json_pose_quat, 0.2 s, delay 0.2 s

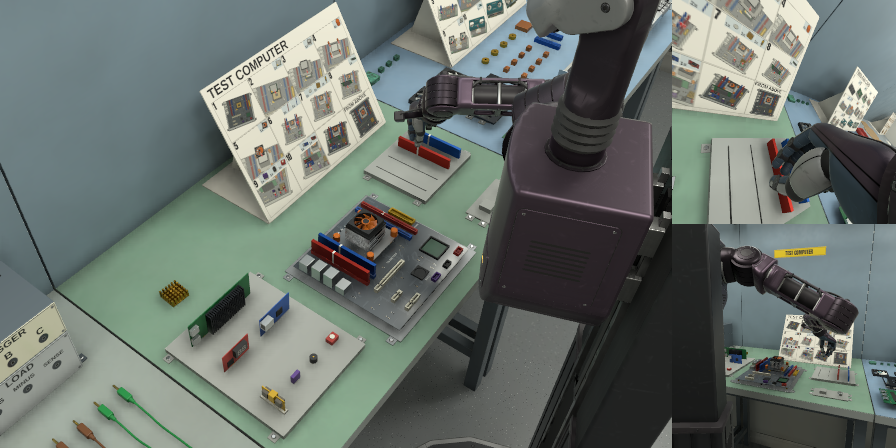R 300 -487 103, 1 1 -100, 40 -92 0, 7, tips 12 30 104, 20 49 105, 5 49 105, -8 33 55, -18 33 50. Base. Camera 134 670 1043, 20 -67 -72, -96 -29 0
{"arm": {"position": [0.300, -0.487, 0.103], "rotation": [0.003, -0.979, -0.206, -0.003], "gripper": 0.007, "thumb": [0.012, 0.030, 0.104], "index": [0.020, 0.049, 0.105], "middle": [0.005, 0.049, 0.105], "ring": [-0.008, 0.033, 0.055], "little": [-0.018, 0.033, 0.050]}, "base": [0.000, 0.000, 0.000]}

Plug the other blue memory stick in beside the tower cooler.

{"arm": {"position": [0.279, -0.572, 0.090], "rotation": [0.003, -0.996, 0.093, -0.001], "little": [-0.018, 0.033, 0.049]}}
